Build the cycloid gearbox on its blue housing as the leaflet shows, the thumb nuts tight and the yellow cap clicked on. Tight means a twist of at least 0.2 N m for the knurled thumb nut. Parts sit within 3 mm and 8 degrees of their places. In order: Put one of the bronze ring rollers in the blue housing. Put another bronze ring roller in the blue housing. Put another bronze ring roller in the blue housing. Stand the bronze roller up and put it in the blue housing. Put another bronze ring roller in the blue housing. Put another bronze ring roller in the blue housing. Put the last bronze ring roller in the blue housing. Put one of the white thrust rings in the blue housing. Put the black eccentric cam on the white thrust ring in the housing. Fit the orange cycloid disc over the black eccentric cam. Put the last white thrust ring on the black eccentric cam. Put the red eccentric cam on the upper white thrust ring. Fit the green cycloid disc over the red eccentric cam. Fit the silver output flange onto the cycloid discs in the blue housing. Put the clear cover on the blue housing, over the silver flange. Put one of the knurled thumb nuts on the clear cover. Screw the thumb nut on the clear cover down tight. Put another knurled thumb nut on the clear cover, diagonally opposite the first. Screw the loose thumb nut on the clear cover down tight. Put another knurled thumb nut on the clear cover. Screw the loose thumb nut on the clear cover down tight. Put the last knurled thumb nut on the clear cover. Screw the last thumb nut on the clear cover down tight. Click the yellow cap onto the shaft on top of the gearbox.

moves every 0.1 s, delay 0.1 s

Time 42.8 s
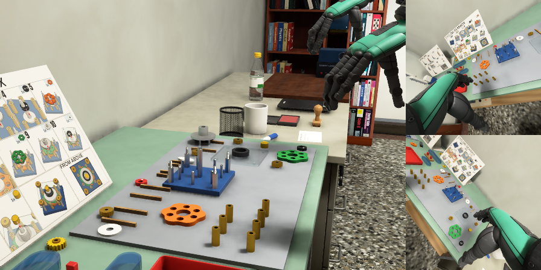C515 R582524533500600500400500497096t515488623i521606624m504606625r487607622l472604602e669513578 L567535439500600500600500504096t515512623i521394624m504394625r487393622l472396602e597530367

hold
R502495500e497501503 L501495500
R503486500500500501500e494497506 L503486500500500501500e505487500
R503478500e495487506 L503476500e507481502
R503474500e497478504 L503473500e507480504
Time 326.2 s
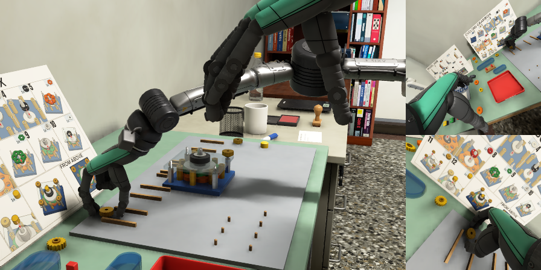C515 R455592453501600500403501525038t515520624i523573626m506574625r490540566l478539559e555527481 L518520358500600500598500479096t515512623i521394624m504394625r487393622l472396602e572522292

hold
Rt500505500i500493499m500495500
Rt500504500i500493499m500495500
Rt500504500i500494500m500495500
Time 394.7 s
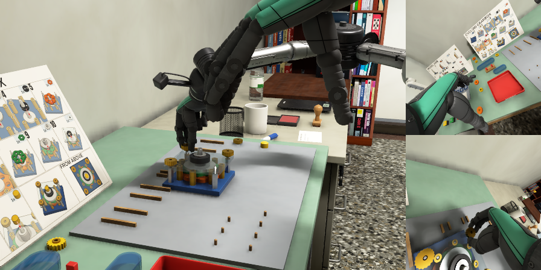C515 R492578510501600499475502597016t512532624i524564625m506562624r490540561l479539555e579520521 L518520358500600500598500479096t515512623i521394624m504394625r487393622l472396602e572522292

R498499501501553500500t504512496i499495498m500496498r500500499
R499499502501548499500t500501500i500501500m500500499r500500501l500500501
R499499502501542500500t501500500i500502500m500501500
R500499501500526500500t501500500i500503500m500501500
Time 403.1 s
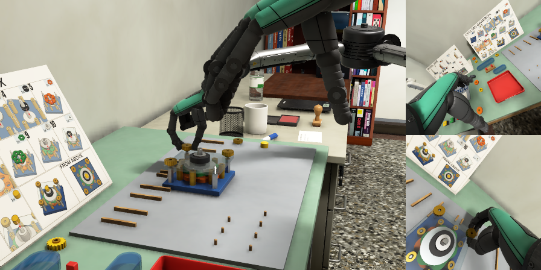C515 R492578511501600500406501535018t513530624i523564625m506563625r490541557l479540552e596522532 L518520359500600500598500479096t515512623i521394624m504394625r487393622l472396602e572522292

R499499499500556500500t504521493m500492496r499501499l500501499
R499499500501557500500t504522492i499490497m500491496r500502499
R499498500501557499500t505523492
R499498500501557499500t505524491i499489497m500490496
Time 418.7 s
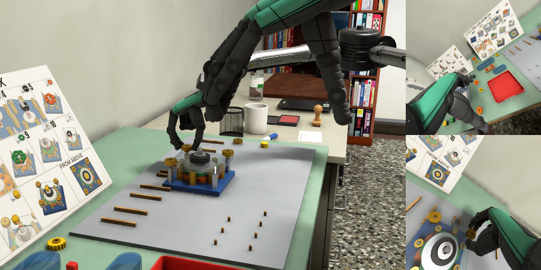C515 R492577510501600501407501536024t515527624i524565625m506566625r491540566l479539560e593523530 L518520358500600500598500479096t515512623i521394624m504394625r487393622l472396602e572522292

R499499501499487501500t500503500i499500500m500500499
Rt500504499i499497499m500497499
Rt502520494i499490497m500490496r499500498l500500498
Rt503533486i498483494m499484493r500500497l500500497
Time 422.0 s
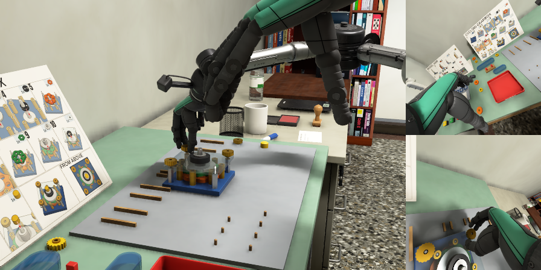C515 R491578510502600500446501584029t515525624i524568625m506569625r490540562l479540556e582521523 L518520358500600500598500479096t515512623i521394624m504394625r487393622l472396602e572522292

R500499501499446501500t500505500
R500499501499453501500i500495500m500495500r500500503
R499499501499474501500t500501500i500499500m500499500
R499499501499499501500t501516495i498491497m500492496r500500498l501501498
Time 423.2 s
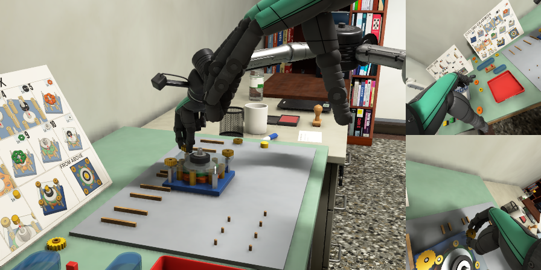C515 R491578510501600499476501597017t514530624i524562625m505563625r490540560l479539554e576521518 L518520358500600500598500479096t515512623i521394624m504394625r487393622l472396602e572522292

R500499500500551500500t501504499i499498499m500498499r500500501l500500501
R500499501500546499500t500499500i500501500m500500499
R500500500500534499500t501499500m500501500
Rt501499500i500502500m500502500
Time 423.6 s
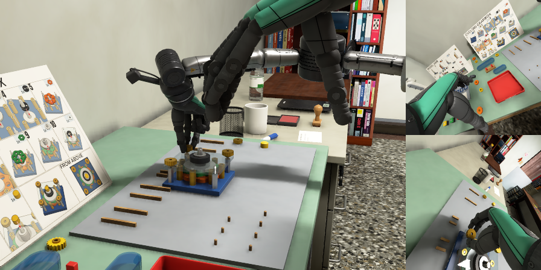C515 R491578511501600499548501588020t513528624i524563625m505564625r491540560l479539554e563525500 L518520359500600500598500479096t515512623i521394624m504394625r487393622l472396602e572522292

R501499499500493500500t501498500i500502500m500502500
R501499500500472500500t501497500i500504500m500503500
R501499501500459500500m500503499
R501500500500452500500i500502500m500501500
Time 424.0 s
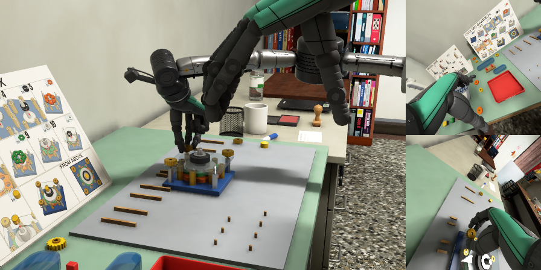C515 R491578511501600499543500590025t514526624i524566625m505567625r491540560l479539555e563524501 L518520358500600500598500479096t515512623i521394624m504394625r487393622l472396602e572522292

R501500499500448500500r500500502l500500502
R501500499500445500500m501500500
R501499500499445500500i500501500
R500499500499445500500m501501500r500500502l500500502
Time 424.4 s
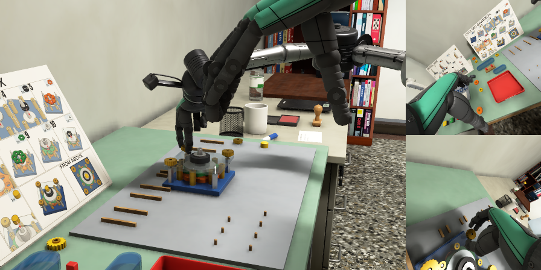C515 R491578511502600500470500595028t514525624i524568625m506568625r491540562l478539556e577521519 L518520358500600500598500479096t515512623i521394624m504394625r487393622l472396602e572522292

R500499500499445500500t501502500i500497500m500498500r499500504l500500503
R500500500499445500500t501505500i499495500m500496500
R500499501499449501500m500496500
R500499502499467502500t500504500i500496500m500496500
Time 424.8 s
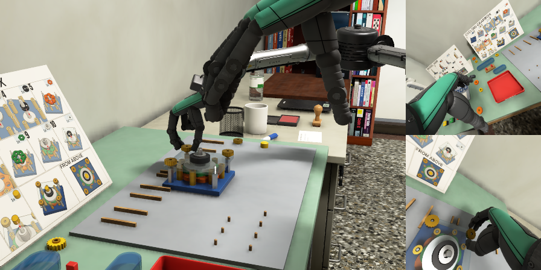C515 R492578510502600501410501544025t515526624i524566625m506567625r490540566l478539559e592523530 L518520358500600500598500479096t515512623i521394624m504394625r487393622l472396602e572522292

R499499502499487502500t500508498i499496499m500497499r500501499
Rt502525491i498488496m499490496r500500497l501500498
Rt504538482i497482493m499485492
R500499500500503500500t504534485i498484494m499487494r500500497l501501497
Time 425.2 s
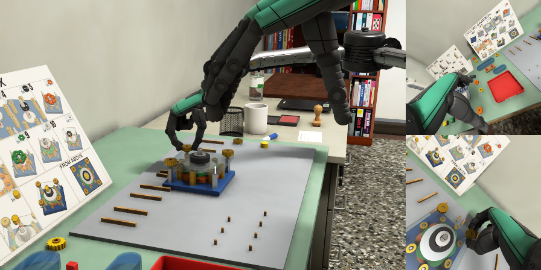C515 R492578511500600501401500515020t515529624i523563625m506563624r490540565l478539559e597524532 L518520358500600500598500479096t515512623i521394624m504394625r487393622l472396602e572522292

R499499500500520499500t504534486i498483494m500486494r500500497e491493495
R499500500499541499500t503530488i498484495m500487495l501501498
R499499500500553500500t502527489i498486495m500489495r500500497l500500498
R499500500500556500500t502524491i498488496m500491496l500500498
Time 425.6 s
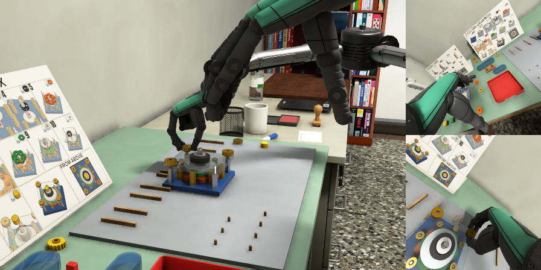C515 R492578510501600500410501543017t515530624i524562625m506563624r490540562l479540556e593522531 L518520359500600500598500479096t515512623i521394624m504394625r487393622l472396602e572522292

R499500500501557500500t502519494i498491497m500493497r500501497l500500498
R499499500501557500500t503515495i498493498m500495498r500501497l500501498
R499499500501557499500t503514496i498494498m500495499l500501498
R499500500500557499500t503511497i498495499m500496499
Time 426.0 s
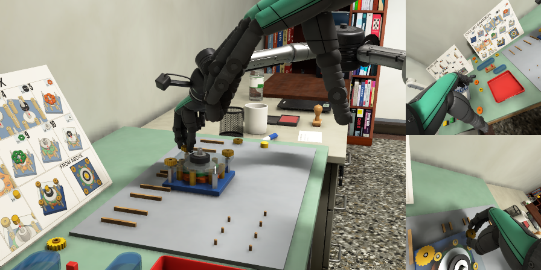C515 R491578510501600499469501595018t514530624i524562625m506563624r490541559l478540554e578522520 L518520358500600500598500479096t515512623i521394624m504394625r487393622l472396602e572522292

R500500500500553500500t501505499i500498499m500498499r500500501
R500499500501548500500t500501500i501500500m500500499l500499501
R500500500501539499500t500499500i501501500m500501500
R500500499500522499500t501499500i500502500m500502500
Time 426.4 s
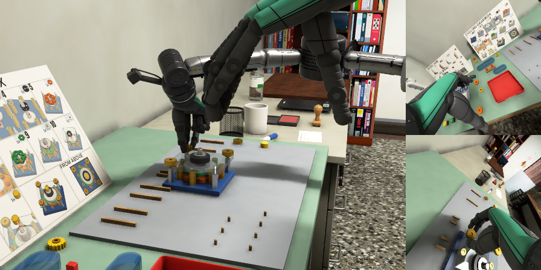C515 R491578511500600499543501590020t513528624i524563625m506564624r490541558l478541553e564525502 L518520358500600500598500479096t515512623i521394624m504394625r487393622l472396602e572522292

R501500499500501500500t501498500i500503500m500502500
R501499500500478500500t501497500i500504500m500503500
R501499500500463500500
R501500500500454500500t500498500r500500501l501500501
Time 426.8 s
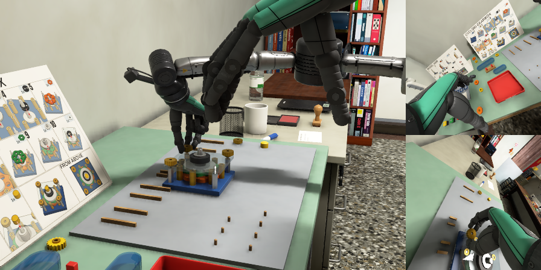C515 R491578511501600499547500588026t513526624i525566625m506567625r490541559l478540553e563525500 L518520358500600500598500479096t515512623i521394624m504394625r487393622l472396602e572522292

R501500500500448500500t501499500i499501500r500499504l500500502
R501499500500445500500t501500500l500500503
R500499499499445500500r500500504l500500503e539493538
R500500499499445500500r500501503
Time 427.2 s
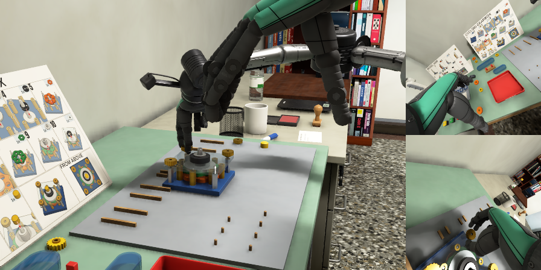C515 R491578511501600500476500597029t514524624i524568625m506569625r490540562l478540555e576522518 L518520358500600500598500479096t515512623i521394624m504394625r487393622l472396602e572522292

R500499500499445500500t501501500i500499500r500500503l501499503
R501499501499445501500t501505500i500495500m501496500
R501499501499447501500
R500498501499461501500t500504500i500495500m500496500r500500501
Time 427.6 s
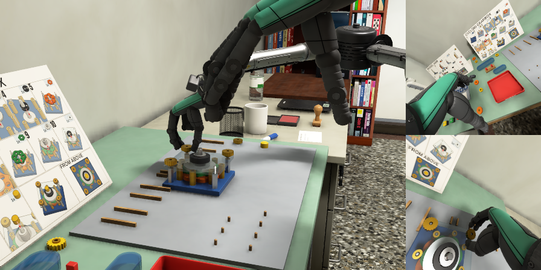C515 R492578510502600501413501549027t515526624i524567625m506568625r490540565l479539559e592522530 L518520358500600500598500479096t515512623i521394624m504394625r487393622l472396602e572522292

R499498501499482501500t500499500i500499500m500496500
Rt500501500i499498500m499500500
Rt501518494i498491497m500493497r500500498l500500499
Rt504535486i497483494m499487494r500500497l500500497
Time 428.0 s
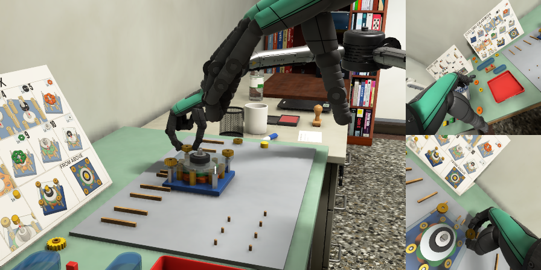C515 R491578511500600501401500516023t515526625i524564626m506564625r490540566l479539559e597524532 L518520358500600500598500479096t515512623i521394624m504394625r487393622l472396602e572522292

R500500500500509500500t505543479i497478491m499481491l501500497
R499500500500523500500r500500497
R499500500500533500500i497478491m500481491r500500497l501501498e484494491
R499499501500536500500l501501498
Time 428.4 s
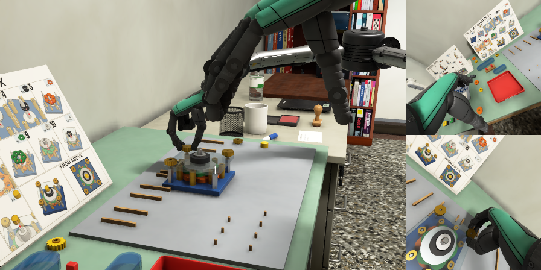C515 R492578510501600500405501530017t515530624i524562625m505562624r490540563l479539556e595523532 L518520358500600500598500479096t515512623i521394624m504394625r487393622l472396602e572522292

R499500500500536500500t506540480i495480492m500482491r500500497l500500498
R499500500501536500500t507537482i494483493m498482491r500500497l500500498
R499500500501536500500t508533485i495486494m497485493l500500498
R500500500500536500500t508530488i497487495m498487494r500501497l500501498
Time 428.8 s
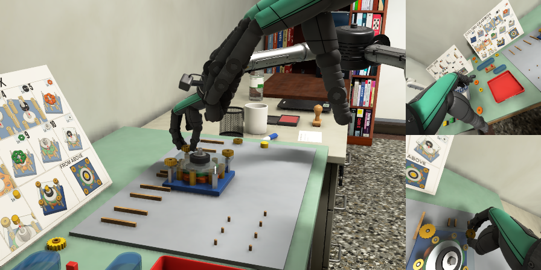C515 R491578510501600500432501574017t512530624i525561625m507563625r490540560l479540554e587522526 L518520358500600500598500479096t515512623i521394624m504394625r487393622l472396602e572522292

R500500500500537500500t507528489i497488495e473497476
R499500501500537499500t506527490m500488495l500501499
R499500500500536499500r499501499l500501499
R499500500500536500500t505529489i497486495m500488495
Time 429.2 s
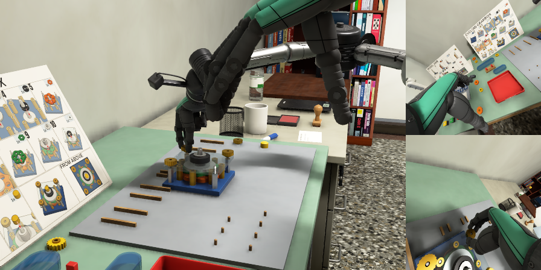C515 R491578511501600499479501598017t515530624i524562625m506563624r490541557l479541552e576521517 L518520358500600500598500479096t515512623i521394624m504394625r487393622l472396602e572522292

R500500500501527500500t506530488i497485495m499487494r500502499l500501499
R500500500501513500500t507532486m499485493
Rt508532486i497484494r500502499
hold
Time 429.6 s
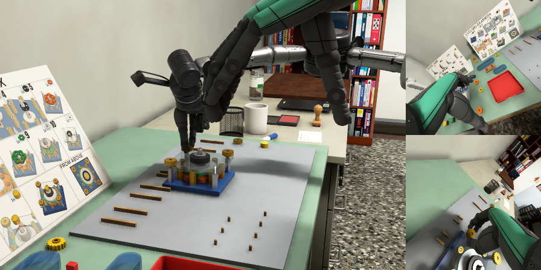C515 R491578510501600499515500599017t514530624i525562625m505563625r490542556l478542551e569522509 L518520358500600500598500479096t515512623i521394624m504394625r487393622l472396602e572522292

R500500500500501499500
R500499501500509500500
R500499501500522500500
R500500501500531500500
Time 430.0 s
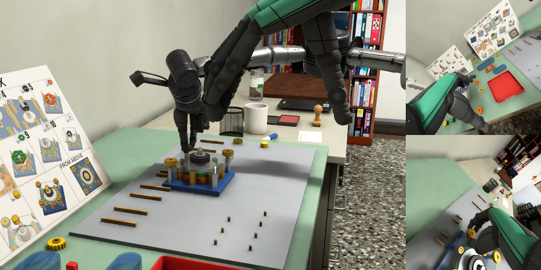C515 R491578510501600499520500598017t514531624i525562625m505563625r490543556l478542551e568523508 L518520358500600500598500479096t515512623i521394624m504394625r487393622l472396602e572522292

R500500500500534500500
R500499500500525500500
R501499500500512500500t512531487
hold
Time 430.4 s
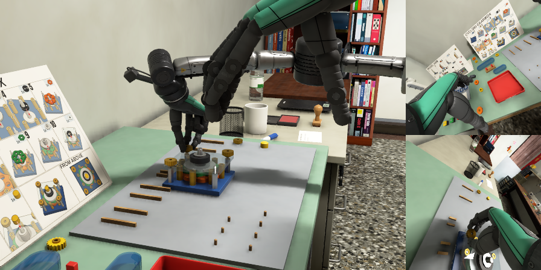C515 R491578511501600499559500581017t510531623i525561625m505564625r490543556l478542551e560526495 L518520358500600500598500479096t515512623i521394624m504394625r487393622l472396602e572522292

hold
R501499500500497500500t510522492i497490496m500489495
R501500500500495500500t502507498i499497499m500496499
R501499500500494500500t498500500i500501500m500501500
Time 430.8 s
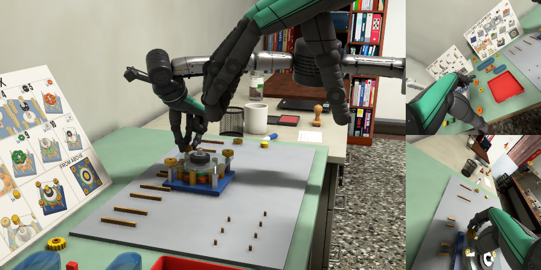C515 R491578511501600499559500581017t512530624i526561625m505564625r490543556l478542551e560525495 L518520358500600500598500479096t515512623i521394624m504394625r487393622l472396602e572522292

R501499500500494500500t498499500i500501500m500501500
R501500499500496500500t499499500i500502500m500502500
Rt500499500i500502500m500503500
Rt501494500i500507500m500506500r500499502l500499501
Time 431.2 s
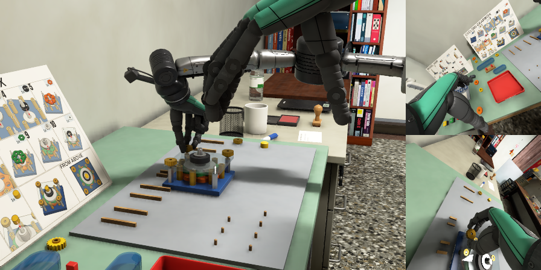C515 R491578511501600499552500585021t510528624i526563625m505566625r490543556l478542551e562525498 L518520359500600500598500479096t515512623i521394624m504394625r487393622l472396602e572522292

Rt503494500i499507500r500498504l500498504
Rt503496500i498506500m501502500r500496505l501497504
R500497500t503499500i498502500r500498506l501498505
R500488501r500500504
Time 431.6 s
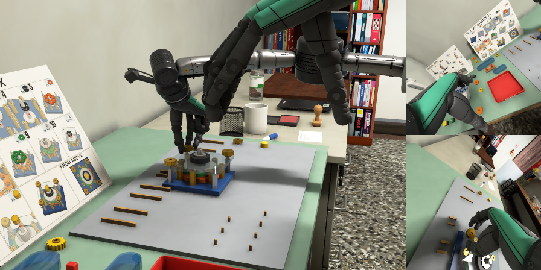C515 R491578511501600499552500585033t513523624i525570625m506571625r490541559l478540554e562525498 L518520358500600500598500479096t515512623i521394624m504394625r487393622l472396602e572522292

R501477501500499500500r500501503e501482500
R503472505500497500500r500500502l500500502e507475506
R507474512500493500500t501497500i500503500m500503500r500500502e511474514
R511487521500488500500r500500502l500500502e519478526
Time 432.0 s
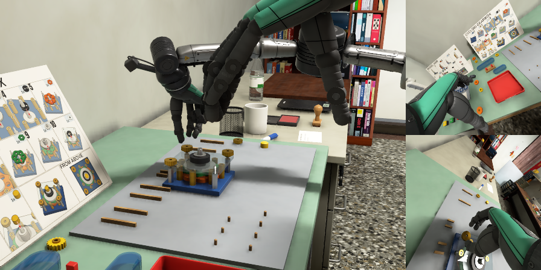C515 R492570511501600499550500586033t514523624i524571625m506570625r490541564l479539557e563519499 L518520358500600500598500479096t515512623i521394624m504394625r487393622l472396602e572522292

R516499529500485500500r500500502e527483535
R519509533500482500500e531490539
R519508534500481500500e533496538
R520508534500481500500e534499535
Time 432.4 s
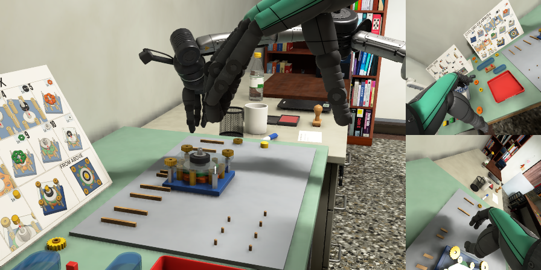C515 R498569522501600500531500595038t515520624i524574625m506573625r490540566l478539559e573511512 L518520358500600500598500479096t515512623i521394624m504394625r487393622l472396602e572522292

R520509533500481500500e538505534
R520509533500480500500
R520509534500480499500
R520508535500481500500
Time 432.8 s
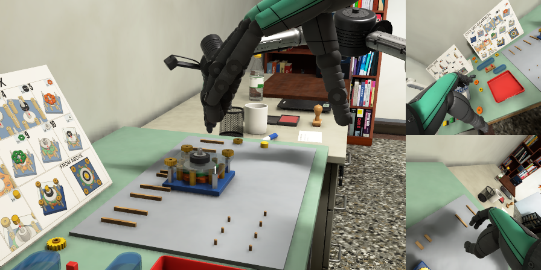C515 R507573536501600500502500600039t515520624i524574625m506573625r490540566l478539559e589513526 L518520358500600500598500479096t515512623i521394624m504394625r487393622l472396602e572522292

R521509534500481500500
R520509534500481500500
R520509534500481500500
R520509534500481500500
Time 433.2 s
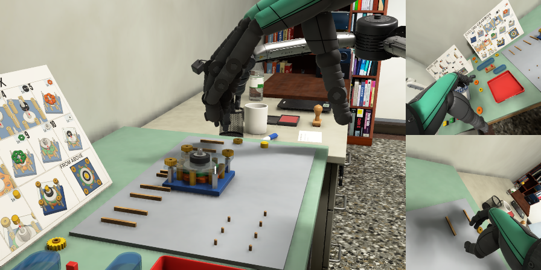C515 R515576551501600500473500596039t515520624i524574625m506573625r490540566l478539559e606517535 L518520358500600500598500479096t515512623i521394624m504394625r487393622l472396602e572522292

R519509533500481500500
R517509530500483500500
R515510524500487500500
R509512515500492500500
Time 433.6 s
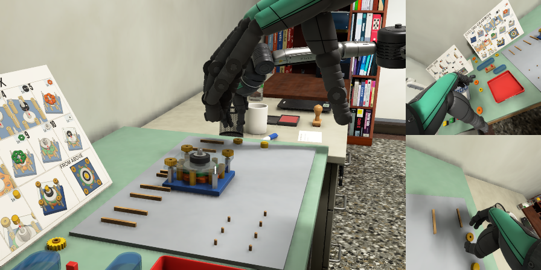C515 R523580564502600500448501586039t515520624i524574625m506573625r490540566l478539559e621523539 L518520359500600500598500479096t515512623i521394624m504394625r487393622l472396602e572522292

R504514507500496500500
R501509502
R501503501
hold
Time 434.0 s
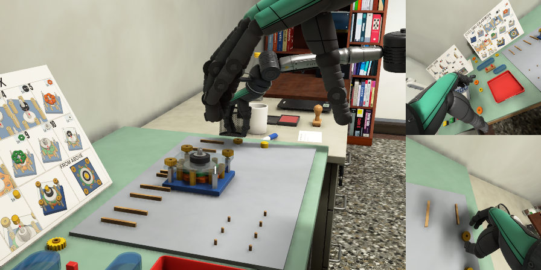C515 R526585569502600500442501581039t515520624i524574625m506573625r490540566l478539559e624525539 L518520358500600500598500479096t515512623i521394624m504394625r487393622l472396602e572522292

hold
hold
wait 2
R501506499500499501500
R502513498
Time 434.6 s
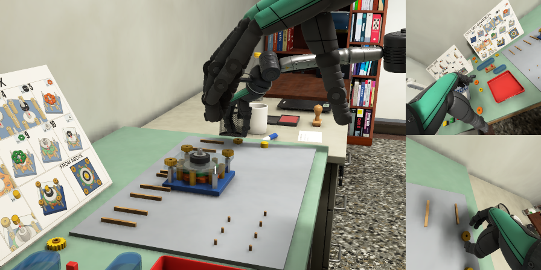C515 R526585569502600500442501581039t515520624i524574625m506573625r490540566l478539559e624525539 L518520358500600500598500479096t515512623i521394624m504394625r487393622l472396602e572522292

R502515498499500501500
R500512499
R500507500
R500502500
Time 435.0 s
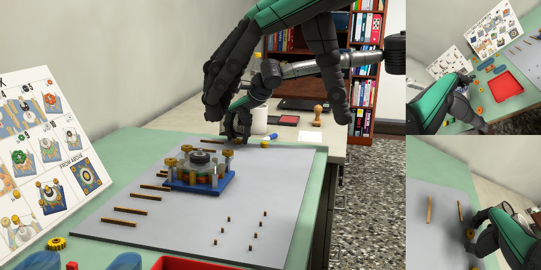C515 R527591568500600499441501581039t515520624i524574625m506573625r490540566l478539559e625526539 L518520359500600500598500479096t515512623i521394624m504394625r487393622l472396602e572522292

hold
Rt500503500i500498500m500498500
Rt500505500i500495500m500496500
Rm500496500
Rt500504500i500495500m500496500
Rt500503500i500495500m500496500
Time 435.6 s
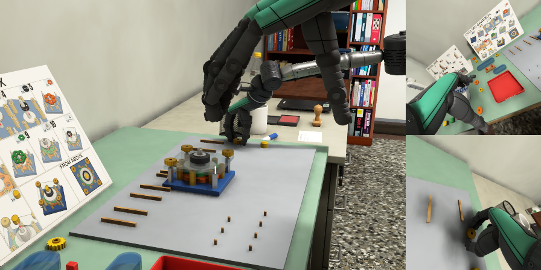C515 R526591568500600499441501581031t515524624i524570625m506570625r490540566l478539559e625526539 L518520358500600500598500479096t515512623i521394624m504394625r487393622l472396602e572522292

Rt500503500m500496500
Rt500503500i500495500m500496500
Rt500503500i500495500m500496500
Rt500503500i500495500m500495500
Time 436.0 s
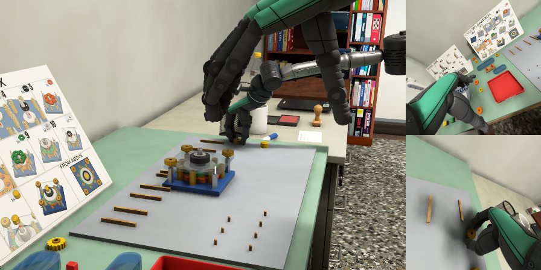C515 R526591568500600499441501581023t515527624i524565625m506566625r490540566l478539559e625526539 L518520358500600500598500479096t515512623i521394624m504394625r487393622l472396602e572522292

Ri499499500m500499500
Rt501510497i499497498m500497498r500500498l501500499
Rt501516495i498494497m500495497r500500497l501500497
Rt501517495i499493497m499493497
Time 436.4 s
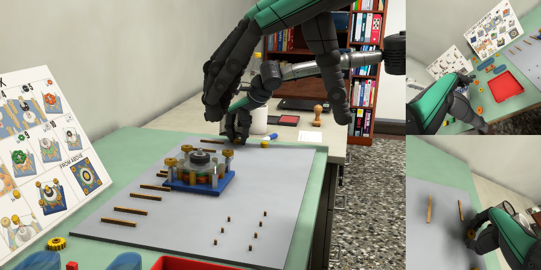C515 R526591568500600499441501581021t515528624i524563625m506564625r490540565l479539559e625526539 L518520358500600500598500479096t515512623i521394624m504394625r487393622l472396602e572522292

R500498499i499491498m499492497r500500497
R500489497500499500500r500500497l501501498
R499480493500498500500l501501498
R496478480500494500500r500500497l500501498
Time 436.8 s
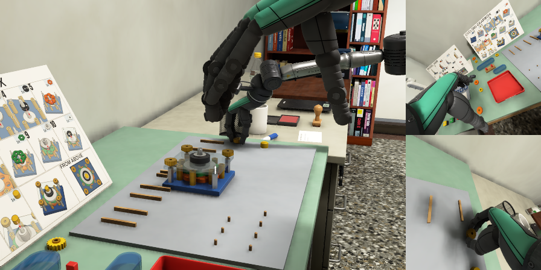C515 R526590568500600499441501581019t515529624i524563625m506564625r490540562l479539556e625526539 L518520359500600500598500479096t515512623i521394624m504394625r487393622l472396602e572522292

R493480466500489500500e502494501
R491482456500486500500t502515496r500500497l500500498
R490483451500485499500
R490485449500484499500r500501498l500501498
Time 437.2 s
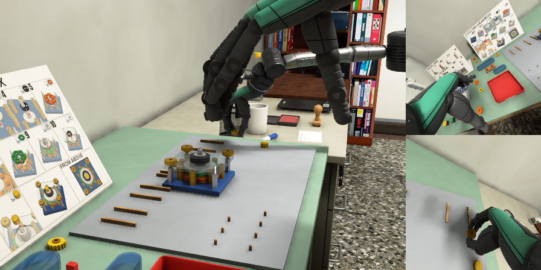C515 R523581555500600500430500572019t515529624i524562625m506564625r490540559l479540554e626524539 L518520359500600500598500479096t515512623i521394624m504394625r487393622l472396602e572522292

R490484449500484500500
R490484450499484500500
R490484449499484499500r499501499l500501499
R490484449499484500500e485488498
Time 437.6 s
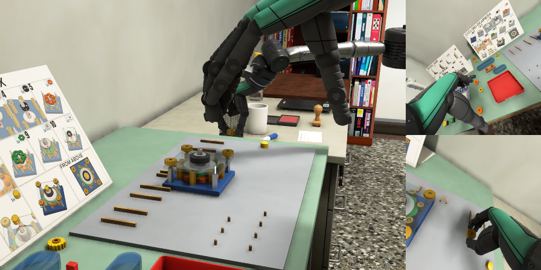C515 R519575534501600500416500554019t515529624i524562625m506564625r491541557l479541552e623522539 L518520358500600500598500479096t515512623i521394624m504394625r487393622l472396602e572522292

R490484449500484500500e483487496
R490483450500485500500r500501499e482486494
R490484449499485500500e479487494
R489484449499484500500e479487493
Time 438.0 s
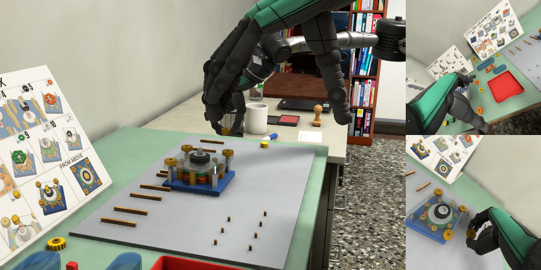C515 R514568512501600501405501533019t515529624i524562625m506564625r490542557l478542551e616517537 L518520358500600500598500479096t515512623i521394624m504394625r487393622l472396602e572522292

R490483449499484500500e477486491
R491484451499485500500e477487490
R491486455500486500500e477488489
R492497463500488500500e480492490
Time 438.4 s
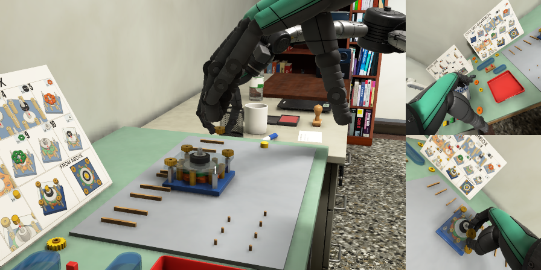C515 R510561490501600500401501510019t515529624i524562625m506564625r490542556l478542551e606511534 L518520358500600500598500479096t515512623i521394624m504394625r487393622l472396602e572522292

R494510472499491500500
R497524486499495500500
R499531496
R501527500
